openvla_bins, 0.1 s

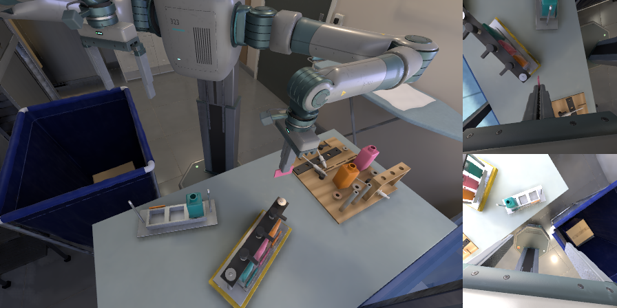R -291 -187 594, -1 67 74, -95 -23 19, 128. L 159 39 623, -1 67 74, -30 -71 64, 3. Base. Camera 789, 1 -67 -74

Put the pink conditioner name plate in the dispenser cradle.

128 128 128 128 128 128 255 109 131 128 128 129 129 1 128 128 128
